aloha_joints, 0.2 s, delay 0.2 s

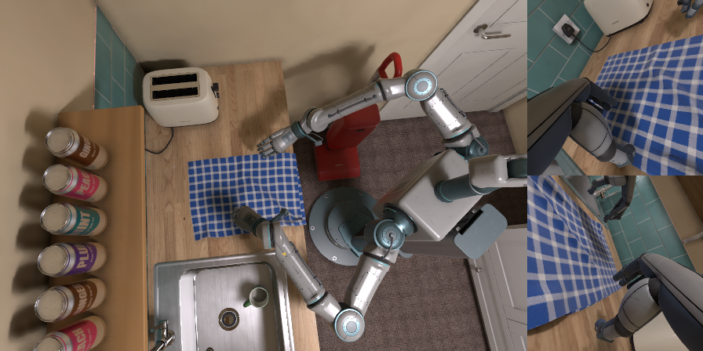R joints 113 2 59 79 -19 -10 -65, 557 244 249, 41 31 -86, -7 95 31, 70, tips 15 5 122, 21 90 123, 4 90 123, -13 90 119, -28 90 104. L joints 94 115 95 122 -79 -74 41, 415 479 257, 0 0 -100, -98 -20 0, 70, tips 15 -5 122, 21 -90 123, 4 -90 123, -13 -90 120, -28 -91 104. Torso joints 791. Camera 313 505 1358, 16 -15 -98, -68 -74 0
[1.640, 2.010, 1.657, 2.124, -1.372, -1.295, 0.719, 0.75, 0.015, -0.005, 0.122, 0.021, -0.090, 0.123, 0.004, -0.090, 0.123, -0.013, -0.090, 0.120, -0.028, -0.091, 0.104, 1.977, 0.030, 1.023, 1.385, -0.339, -0.181, -1.136, 0.75, 0.015, 0.005, 0.122, 0.021, 0.090, 0.123, 0.004, 0.090, 0.123, -0.013, 0.090, 0.119, -0.028, 0.090, 0.104, 0.791]

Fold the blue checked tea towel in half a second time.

[1.640, 2.010, 1.656, 2.124, -1.371, -1.295, 0.719, 0.75, 0.015, -0.005, 0.122, 0.021, -0.090, 0.123, 0.004, -0.090, 0.123, -0.013, -0.090, 0.120, -0.028, -0.091, 0.104, 2.011, -0.208, 0.947, 1.208, -0.162, -0.167, -0.880, 0.74, 0.015, 0.004, 0.122, 0.021, 0.090, 0.123, 0.004, 0.090, 0.123, -0.013, 0.090, 0.119, -0.028, 0.090, 0.104, 0.791]
